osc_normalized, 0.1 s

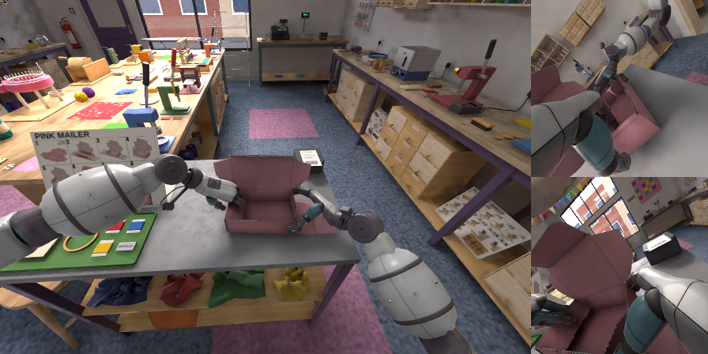R 647 -84 44, 4 91 -41, 100 -3 2, 119, tips 23 -25 145, 30 140 144, 6 139 149. L 653 121 52, 26 -14 -96, 3 99 -13, 30, tips 21 -24 153, 22 -94 155, 9 -56 93. Base. Head 0 42. Camera 196 -1 605, 74 0 -67, 0 -100 0

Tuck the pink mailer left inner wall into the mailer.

[0.000, 0.000, 0.000, 0.000, 0.000, 0.000, -1.00, 0.000, 0.000, 0.000, 0.000, 0.000, 0.000, 0.000, 0.000, 0.000, 0.000, 0.000, 0.000, 0.000, 0.000, 0.000, 0.75, 0.000, 0.000, 0.000, 0.000, 0.000, 0.000, 0.000, 0.006, 0.002, 0.000, 0.000, 0.000, 0.000, 0.000]
